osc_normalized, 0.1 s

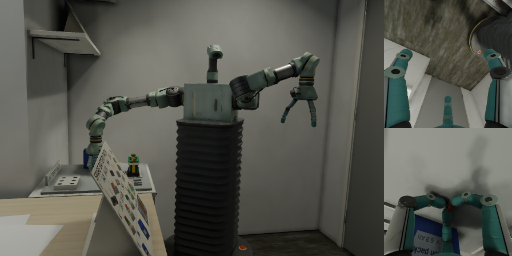R 419 -483 19, 0 0 -100, 55 -84 0, 17, tips 0 -14 129, 16 6 131, -16 6 131. L 330 500 334, 0 0 -100, 0 -100 0, 142, tips 0 82 147, 71 -41 147, -71 -41 147. Base. Camera 1740 537 470, -93 -35 -13, -36 93 3

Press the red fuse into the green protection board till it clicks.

[0.003, 0.001, 0.051, 0.000, 0.000, 0.000, 0.98, 0.000, 0.000, 0.000, 0.000, 0.000, 0.000, 0.000, 0.000, 0.000, 0.000, 0.000, 0.000, 0.000, 0.000, 0.000, -1.00, 0.000, 0.000, 0.000, 0.000, 0.000, 0.000, 0.000, 0.000, 0.000, 0.000, 0.000, 0.000]
